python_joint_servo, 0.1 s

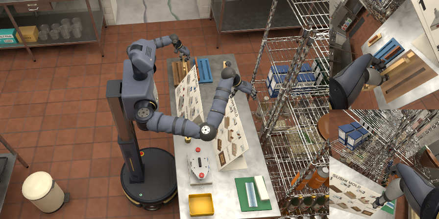R joints 95 25 -67 90 -119 97 -123, 607 -85 488, 0 0 -100, 100 0 0, 96, tips 15 -12 123, 21 106 124, 4 106 125, -13 107 122, -28 104 102. L joints -39 52 43 104 66 -68 -16, 327 571 162, -17 4 -98, -98 2 17, 7, tips 15 -38 125, 22 -60 125, 3 -59 123, -10 -40 66, -21 -39 60. Torso joints 896. Base. Camera 196 -1121 1758, -2 61 -79, 100 -4 -5
right.servo_j([1.661, 0.443, -1.173, 1.572, -2.071, 1.692, -2.144])
right.gripper.move(0.096)
right.move_thumb(0.015, -0.012, 0.123)
right.move_index(0.021, 0.106, 0.124)
right.move_middle(0.004, 0.106, 0.125)
right.move_ring(-0.013, 0.107, 0.122)
right.move_little(-0.028, 0.104, 0.102)
left.servo_j([-0.680, 0.905, 0.758, 1.816, 1.158, -1.188, -0.271])
left.gripper.move(0.007)
left.move_thumb(0.015, -0.038, 0.125)
left.move_index(0.022, -0.060, 0.125)
left.move_middle(0.003, -0.059, 0.123)
left.move_ring(-0.010, -0.040, 0.066)
left.move_little(-0.021, -0.039, 0.060)
torso.move(0.896)
base.move(0.000, 0.000, 0.000)

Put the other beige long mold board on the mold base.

right.servo_j([1.660, 0.441, -1.175, 1.569, -2.072, 1.691, -2.145])
left.servo_j([-0.728, 0.847, 0.755, 1.820, 1.139, -1.178, -0.318])
left.gripper.move(0.000)
left.move_thumb(0.016, -0.058, 0.117)
left.move_index(0.021, -0.052, 0.122)
left.move_middle(0.004, -0.051, 0.119)
left.move_ring(-0.010, -0.040, 0.065)
left.move_little(-0.021, -0.038, 0.060)
